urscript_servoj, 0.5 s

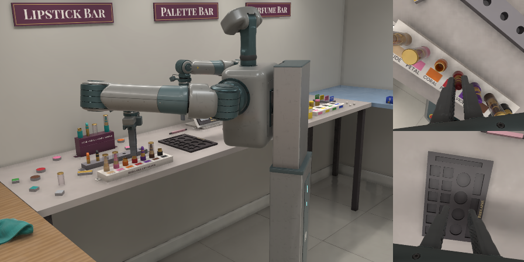R joints 90 65 -82 123 -85 97 -96, 485 -347 137, 0 0 -100, -43 -90 0, 36. L joints 96 27 -100 110 -88 81 102, 547 77 75, 0 0 -100, 33 -94 0, 13. Torso joints 685. Base. Camera -384 1532 622, 38 -89 -26, -92 -39 -3
servoj([1.5794, 1.1374, -1.4341, 2.1548, -1.4859, 1.6875, -1.6719]) # right
rq_move(183) # right
servoj([1.6799, 0.4699, -1.7528, 1.9191, -1.5286, 1.4074, 1.7785]) # left
rq_move(229) # left
set_torso([0.685])
set_base([0.000, 0.000, 0.0000])

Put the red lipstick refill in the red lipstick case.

servoj([1.6814, 0.4678, -1.7516, 1.9183, -1.5272, 1.4097, 1.7798]) # left
rq_move(199) # left
set_base([0.000, 0.000, 0.0003])
